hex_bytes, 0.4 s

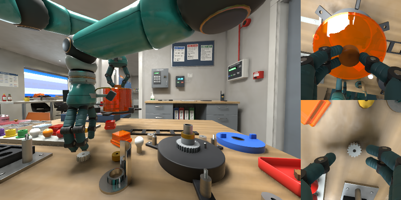R -175 112 269, 2 100 2, 16 1 -99, 49, tips 0 -34 145, 12 33 146, -12 33 147. L -158 -63 496, 0 100 0, 100 0 6, 25, tips 0 21 145, 12 -21 146, -12 -23 147. Base. Camera 163, 0 3 100, 100 0 0

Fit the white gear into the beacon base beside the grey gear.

7E2832941800800800B028008438008007BF8018007BE801800800800800800800EAD800800800800800800800800800800800800
